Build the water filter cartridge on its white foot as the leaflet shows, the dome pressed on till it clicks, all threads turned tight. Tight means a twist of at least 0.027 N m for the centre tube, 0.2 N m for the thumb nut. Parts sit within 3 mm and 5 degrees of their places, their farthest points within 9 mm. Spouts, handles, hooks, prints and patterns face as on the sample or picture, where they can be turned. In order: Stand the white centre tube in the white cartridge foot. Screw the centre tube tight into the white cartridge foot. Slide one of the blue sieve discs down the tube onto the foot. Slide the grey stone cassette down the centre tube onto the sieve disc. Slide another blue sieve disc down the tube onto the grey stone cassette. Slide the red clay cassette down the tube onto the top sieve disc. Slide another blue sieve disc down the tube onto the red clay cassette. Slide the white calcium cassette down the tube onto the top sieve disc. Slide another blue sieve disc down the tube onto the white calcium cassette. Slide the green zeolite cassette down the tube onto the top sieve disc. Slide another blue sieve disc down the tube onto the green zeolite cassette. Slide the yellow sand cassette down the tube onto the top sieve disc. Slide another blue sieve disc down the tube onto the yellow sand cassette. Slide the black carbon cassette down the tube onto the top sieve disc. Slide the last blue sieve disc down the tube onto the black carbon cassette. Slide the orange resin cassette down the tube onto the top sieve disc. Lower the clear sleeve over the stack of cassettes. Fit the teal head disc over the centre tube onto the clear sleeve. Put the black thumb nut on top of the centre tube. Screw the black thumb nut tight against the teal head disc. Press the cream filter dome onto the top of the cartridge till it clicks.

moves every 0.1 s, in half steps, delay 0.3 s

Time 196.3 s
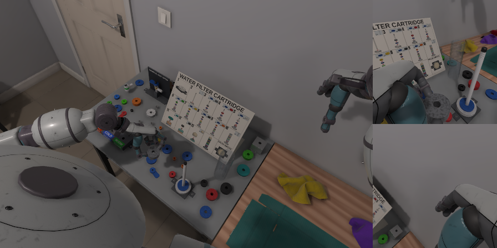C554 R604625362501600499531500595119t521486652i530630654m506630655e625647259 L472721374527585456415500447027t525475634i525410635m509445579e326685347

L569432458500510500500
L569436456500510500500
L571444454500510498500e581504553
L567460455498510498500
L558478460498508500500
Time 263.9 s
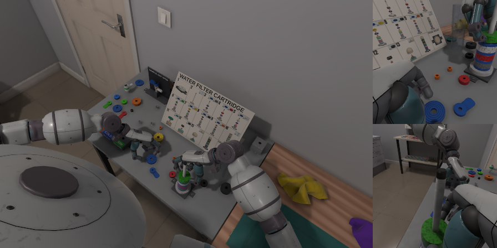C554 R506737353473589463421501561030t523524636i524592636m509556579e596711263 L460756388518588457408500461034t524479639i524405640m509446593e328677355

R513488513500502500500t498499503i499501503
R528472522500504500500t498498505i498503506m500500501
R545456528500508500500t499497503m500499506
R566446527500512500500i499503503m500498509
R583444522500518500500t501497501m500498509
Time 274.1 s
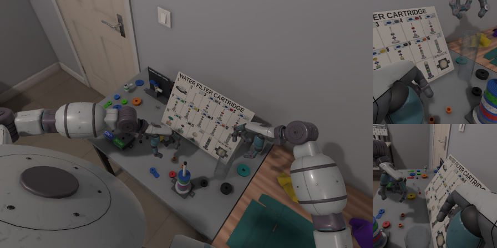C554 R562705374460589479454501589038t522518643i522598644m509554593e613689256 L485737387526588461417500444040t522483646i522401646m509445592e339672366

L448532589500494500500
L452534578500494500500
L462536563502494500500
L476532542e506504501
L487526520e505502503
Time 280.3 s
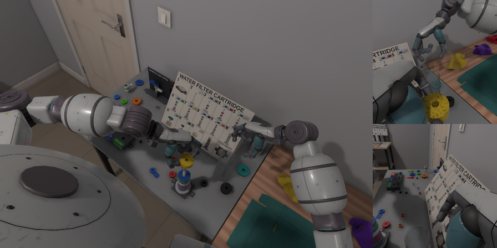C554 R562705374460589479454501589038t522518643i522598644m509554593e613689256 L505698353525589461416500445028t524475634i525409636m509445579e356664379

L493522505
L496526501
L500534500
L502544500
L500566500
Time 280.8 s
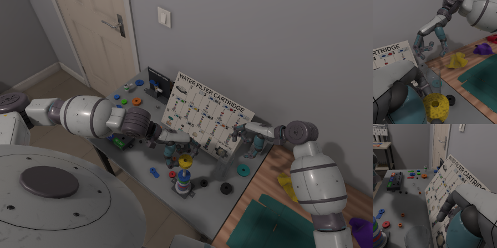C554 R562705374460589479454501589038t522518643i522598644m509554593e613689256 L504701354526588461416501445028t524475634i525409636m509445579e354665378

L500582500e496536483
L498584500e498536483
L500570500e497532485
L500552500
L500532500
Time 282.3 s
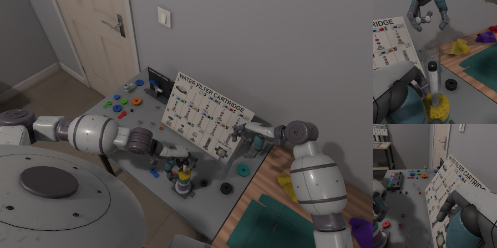C554 R562705374460589479454501589038t522518643i522598644m509554593e613689256 L504729354526588461416501445028t525475634i525409635m509445579e353679372

L500494502t499502500
L496492507i500499500
L491490512t499504504i499497504
L482476527t497505508i499496508m500501504
L475462538t498504507i498496508m500501508
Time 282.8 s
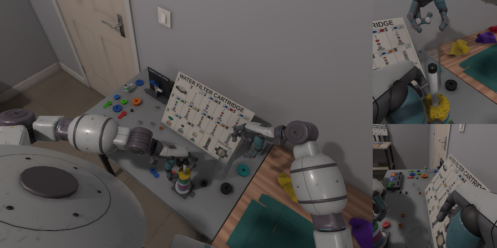C554 R562705374460589479454501589038t522518643i522598644m509554593e613689256 L504728354526588461416501445031t524477634i525407636m509445579e353679372

L472454543t498501504m500502509
L473456541t499500502m500500508
L481466531m500500506
L489478520t501501501e489474504
L496490509
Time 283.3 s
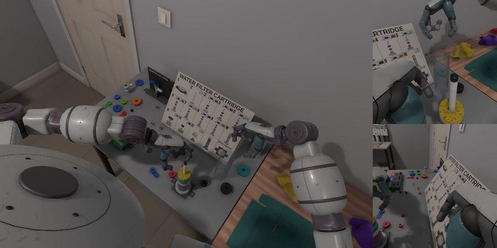C554 R562705374460589479454501589038t522518643i522598644m509554593e613689256 L498720363526589461416501445037t521481642i523402645m509446587e347672372

L499496504m500500501
hold
hold
Le499512496
Le501532488
Le502546482
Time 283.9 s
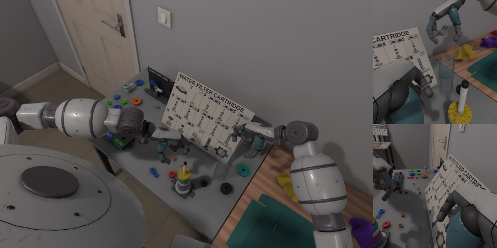C554 R562705374460589479454501589038t522518643i522598644m509554593e613689256 L496715366526588461416501445038t522482643i523402645m509446592e345666372

Le502552480
Le504554480
Le507554479
Le507552477
Le509552475
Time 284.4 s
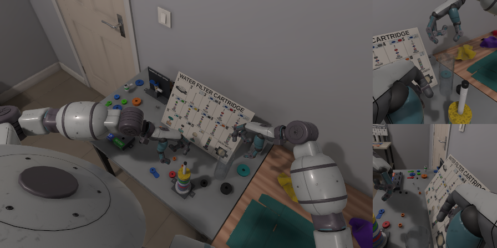C554 R562705374460589479454501589038t522518643i522598644m509554593e613689256 L496715366526588461416500445038t522482643i523402645m509446592e345675369

Le512556474
Le514556474
Le516554473
Le519556471
Le521556472
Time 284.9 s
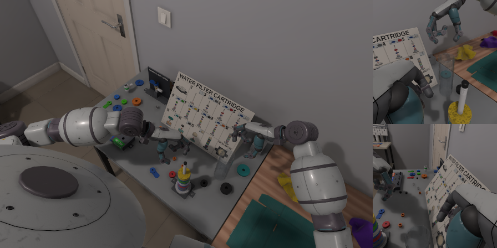C554 R562705374460589479454501589038t522518643i522598644m509554593e613689256 L496715366526588461416501445038t522482643i523402645m509446592e347689363

Le522552472
hold
hold
hold
hold
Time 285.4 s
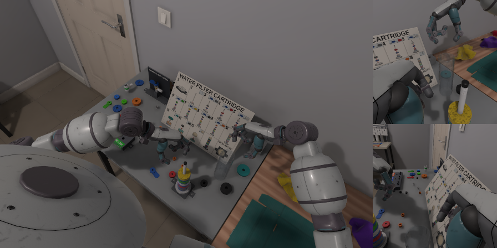C554 R562706374460589479454501589038t522518643i522598644m509554593e613689256 L496716366526588461416500445038t522482643i523402645m509446592e352703355

hold
R500488500500498500500 L492502508500498500500t501497496i501502496
R497478497500496498500 L483506521500494500500t500498500i500502500
R492476490503488495500 L465514539500490500500t500495499i500505499m500500497
R488484479506478491500 L451520555500484500500t500500499i499500500m500499500
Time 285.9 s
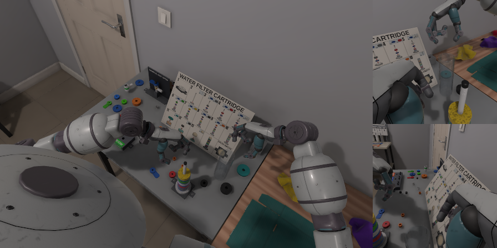C554 R562705374460589479454501589038t522518643i522598644m509554593e613689256 L496716366526588461416500445038t522482643i523402645m509446592e352704355

R486498472506472489500 L438524568500480500500t500498498i500502498m500499500
R486508468509468488500 L432528575500478500500t501497499i501503498m500500497
R489518467511466488500 L427530580502476500500
R492520463511464488500 L428530578502476500500t500502500i500498500m500500502
R496522462511466488500 L428532578500476502500t500500499i500499500m500500502
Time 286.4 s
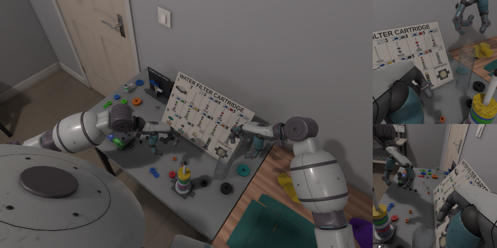C554 R560702369470593477440501580038t522518643i522598644m509554593e613687258 L484720380531588465424500435033t523478640i523406642m509445592e343701350

R498522461510466490500 L429532579500476500500t500503498i500497499m500500504
R501524459510466490500 L429532579500476500500i500498499
R503528458512466490500 L428534576500476500500
R503536458514466493500 L428534576502476500500
R503544460514466493500 L428532576502476500500
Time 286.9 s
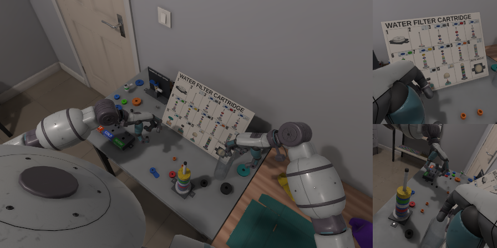C554 R559708359487597481418501557038t522518643i522598644m509554593e614687254 L466728401537588472440500420032t523478639i524406641m509446592e330696342

R501552466516466493500 L428532576500476500500
R502560474515468495500 L428532578500476502500
R501568486515468495500 L429530579502476502500
R502574498515466495500 L430528577502476500500
R502584511515466497500e484528507 L428528576502476500500
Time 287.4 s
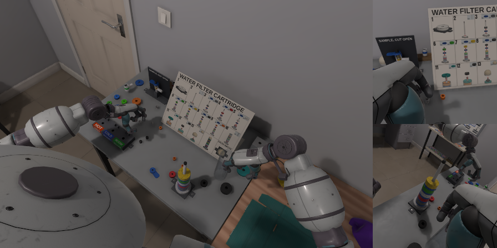C554 R560719350499600493404501529038t522518643i522598644m509554593e614687246 L447737422543588480458500409034t523479638i524404641m509446593e323693337

R502592519513470499500 L426528578500474502500
R502590519510478500500 L428526578500474502500
R501580515506486499500 L428526578502476500500e505502505
R500558508504494499500 L428526578502476500500e507504508
R500534502 L430526577502474500500e512508511
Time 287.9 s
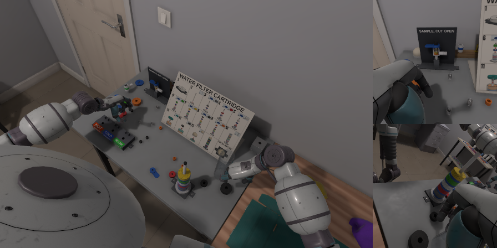C554 R560743352500600507400500499038t522518643i522598644m509554593e610696245 L425745445546588491482499402034t523479638i524404641m509446593e322692336

R500516500 L438530566502476500500
L449530556502482500500
L465530537502488502500
L484526519
L497514505
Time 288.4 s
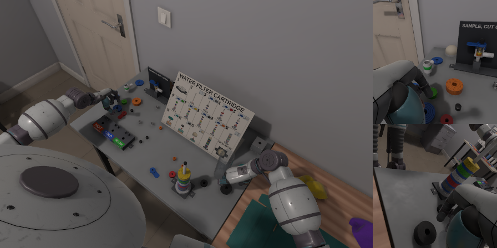C554 R560752353500600508400501496038t522518643i522598644m509554593e608699245 L409751463547588500501500400034t523479638i524404641m509446593e324694338

L500504502500498500500
hold
hold
L501504506
L501510513
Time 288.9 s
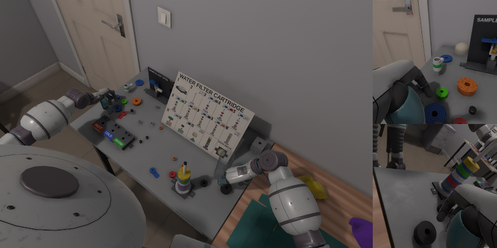C554 R561752353501600508400501496038t522518643i522598644m509554593e608699245 L405756467547588502505500400034t523479638i524404641m509446593e326696339

L502524511
L501536504
L500536500
L498526500
L500516500
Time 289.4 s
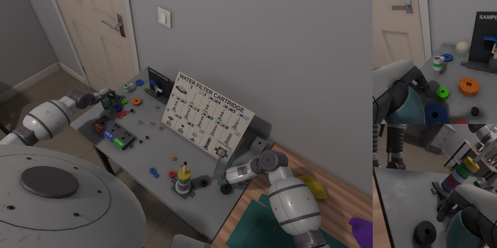C554 R561752353501600508400501496038t522518643i522598644m509554593e608699245 L406759469547588502505499400034t523479638i524404641m509446593e328697340

L502512500
hold
R500502500
hold
Li499500500
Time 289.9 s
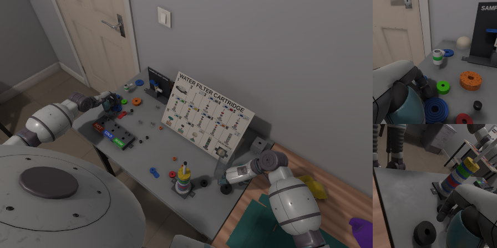C554 R560752353501600509400501496038t522518643i522598644m509554593e608699246 L405764469547588502505500400034t524479638i524405640m509446593e330700340

Lt500498497i500501497
L502508500t500495495i501505495
L504508501
Lt500496498i501505498
L502500500t500501502i500500501
Lt500499502i500502500m500500497
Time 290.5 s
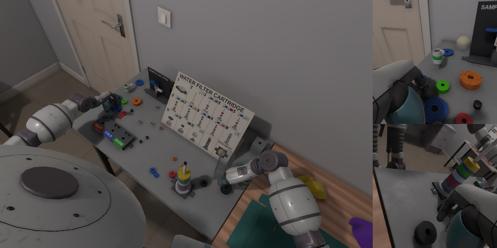C554 R561752353501600508400501496038t522518643i522598644m509554593e608699245 L406765469547588502505500400031t524477636i524406637m509446593e331700340

Lm500501496
Lt500498500i500503499
Lm500500496
Lm500500496
Lm500500496
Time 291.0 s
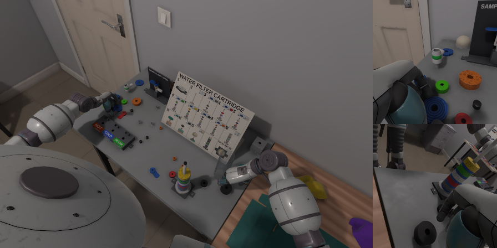C554 R561752353501600508400501496038t522518643i522598644m509554593e608699245 L406765469547588502505500400029t524476635i524408636m509446591e331700340

L502496498m500500496
L503486497t500498500
L511472488502504500500i500502499m500499498
L520458476500506500500
L534450456500510500500m500499499
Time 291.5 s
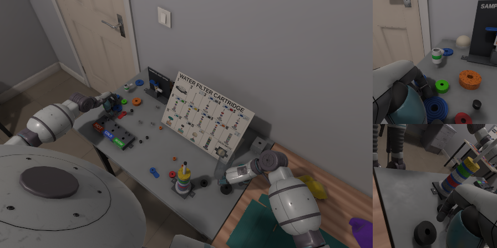C554 R560752353501600508400501496038t522518643i522598644m509554593e608699245 L406765469547588502505499400028t524476635i524408636m509446585e331700340

L548444441500516500500t500497499
L559448429500520500500t500496497i500503499
L561452425498520500500e474474490
L564454424498520500500
L564454424498520500500i501504499
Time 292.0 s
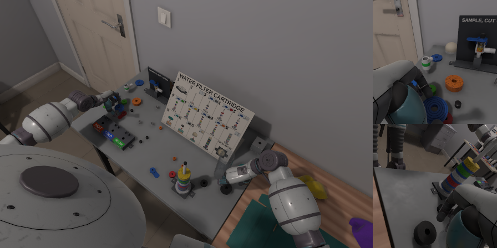C554 R560752353501600508400501496038t522518643i522598644m509554593e608699245 L413754460546589499498500400029t524476636i524409636m509445582e326696337

L566456422498522500500
L564456422498522500500
L566456424498520498500
L566456424498520498500
L568456425498522500500
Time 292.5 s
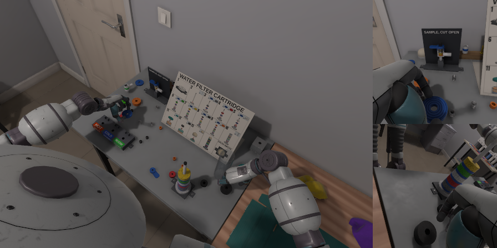C554 R560752353500600508400501496038t522518643i522598644m509554593e608699245 L430742440545589491480500402028t524475633i525408636m509445582e320691335

L568454425498522500500
L570454425498522500500
L568456425498522500500e516500520
L568456425498520500500e520502523
L567454427498520500500
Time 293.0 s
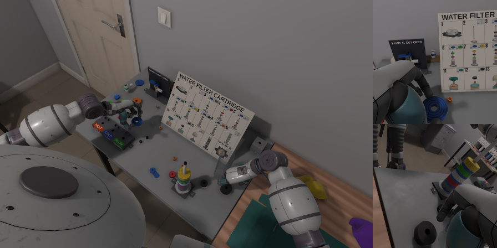C554 R560752353501600508400501496038t522518643i522598644m509554593e608699245 L447730419543589483463500407028t524475633i525408636m509445582e321691336

L568456425498522500500
L567454427500522500500
L567454427500522500500
L568456425498520500500
L568454425498520500500
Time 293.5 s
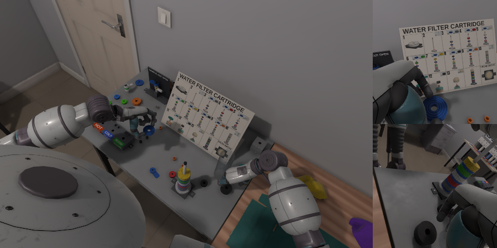C554 R560752353501600508400501496038t522518643i522598644m509554593e607699245 L465718399538589475446500416028t524475633i525408636m509445582e327692342

L568454425498522500500
L567456427500522498500
L570458425500520498500
L570458425498520500500
L568462425498520500500
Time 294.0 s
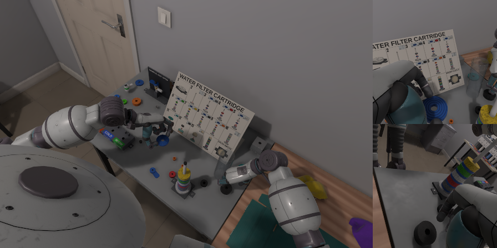C554 R560752353501600508400501496038t522518643i522598644m509554593e607699245 L482706379533589468431499428028t524475633i525408636m509445582e340697352

L564474430498520500500
L555490438498516500500
L535504461498510500500t501498499
L516514481500506498500
L505512495
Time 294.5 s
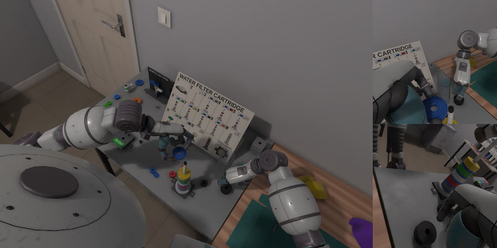C554 R561752353501600508400501496038t522518643i522598644m509554593e607699245 L500696359527589462419500441028t524475633i525408636m509445582e361701362

hold
hold
hold
L498510502
L496518501
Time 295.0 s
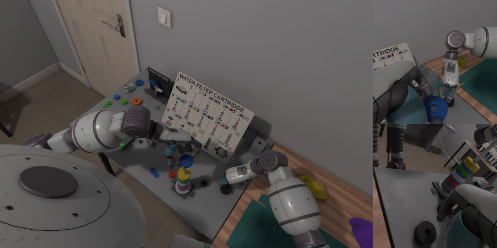C554 R560752353501600508400501496038t522518643i522598644m509554593e607699245 L505698353525589461416500446028t525475633i525408636m509445582e367704363

L496526501
L498532500e486506489
L500548500
L500562502
L500574500
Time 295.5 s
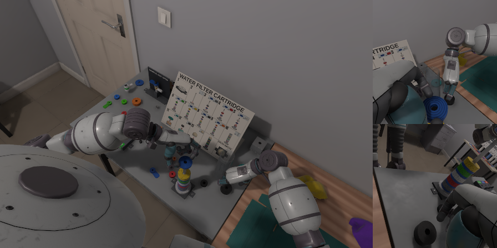C554 R560752353501600508400501496038t522518643i522598644m509554593e607699245 L504702354525588461416500446028t525475633i525408636m509445582e365705361

L498574500
L498558500
L500540500
L500524500
L500516500
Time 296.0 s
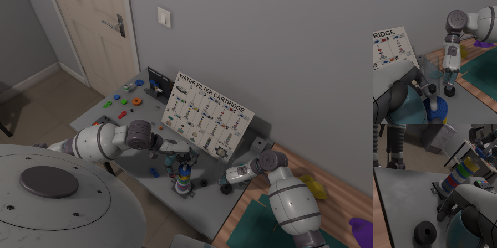C554 R560752353501600508400501496038t522518643i522598644m509554593e608699245 L504719354525588461416500446028t525475633i525408636m509445582e360710354

L500508500
hold
hold
hold
R500500500500496500500t500499502i500501502 L500498500t500499500i500502499
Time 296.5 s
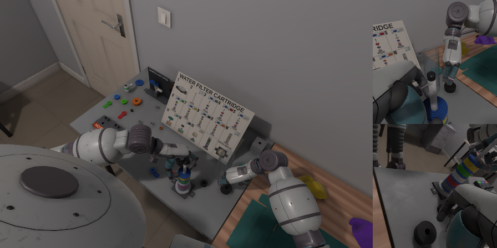C554 R561752353501600508400501496038t522518643i522598644m509554593e608699245 L504725354525588461416500446028t525475633i525408636m509445582e359712351

R500500500500494500500 Lt500501500i500501500
R500500502500492500500t500499502i500501502 L500496502i500499501
R500500502500490500500 L500494502i500499503
R500500502500490500500 L496492507t500501500
R500500502500492500500 L490488516t500502501i499499503m500500501
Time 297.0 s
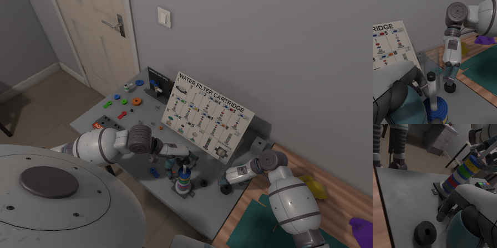C554 R561752353500600508400501493039t522517645i522599646m509554593e607699246 L504724353525589461416500446029t525475634i525408636m509445582e359712351

L478474534500498500500t498504505i499498503m500501505
L469458548t498503505i499498501m500500507
L459450565500494502500m500500507
L455448574500492502500m500500505
L451454583500488500500m500500504
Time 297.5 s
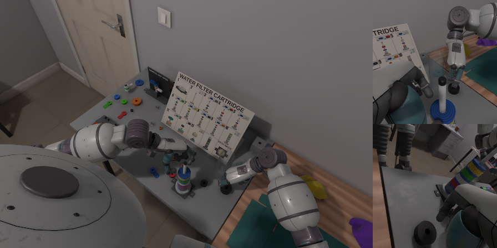C554 R560752353500600508401501487040t522517645i522599646m509554593e607700248 L501720359526589461416500445033t524479636i524405640m509446585e357710353

L450460587500484500500
L450472589500480500500
L449482593500478500500
L448494595500474500500
L450500596500472500500
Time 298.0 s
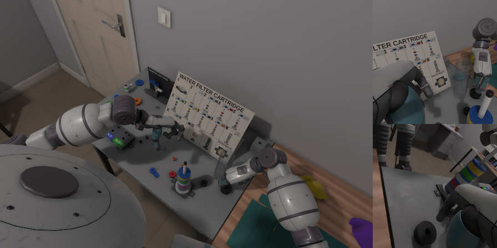C554 R560752353500600508401501487040t522517645i522599646m509554593e607700248 L489708380529589464423500436034t523479639i524405640m509446593e348699356

L451508594500470500500
L453512594502468500500e477486491
L453516594502468500500
L453516594502468500500
L453520592500470500500
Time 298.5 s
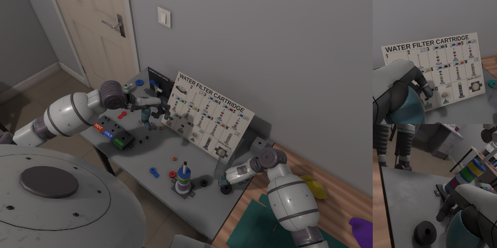C554 R560752353500600508401501487040t522517645i522599646m509554593e607699248 L475707408538588473443499418034t523479639i523405640m509445593e339693354

L455518594502470500500
L455520594502468500500
L455520594502468500500
L455520594502470500500
L457520595502470500500
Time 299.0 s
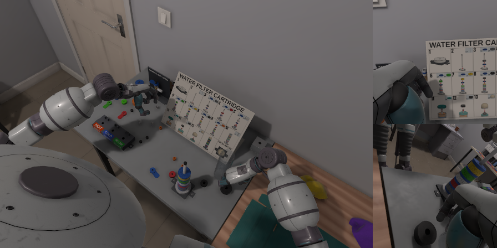C554 R560752353500600508401501487040t522517645i522599646m509554593e607699248 L463711431544588483465499406034t523479639i523405640m509445593e337692353

L457522593502470500500e516504512
L457522593502468500500
L457522593502468498500
L459524593502468498500
L459526595502468500500
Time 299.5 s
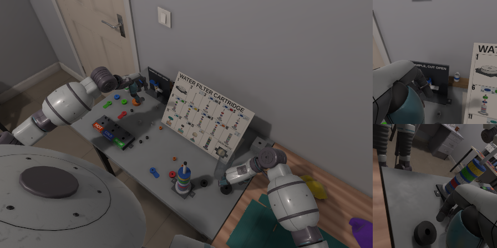C554 R560752353500600508401501487040t522517645i522599646m509554593e607700248 L451716456547588496492499400034t523479639i523405640m509445593e340694355

L463526596502468500500
L467530595502466498500
L471534594502464498500e555508528
L475536595502462498500
L479540596502462500500
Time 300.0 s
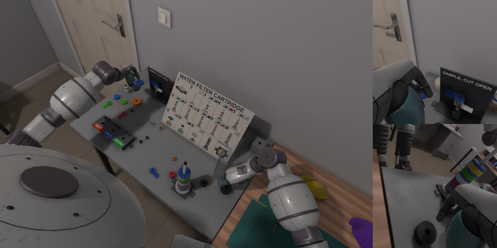C554 R560752353500600508401501487040t522517645i522599646m509554593e607700248 L440722482548587509520499402034t523479639i523405640m509445593e349696359

L484550591504462501500
L489556588504462499500
L493568578504464499500
L497576569504470501500e592496530
L499582549504478501500e577496523
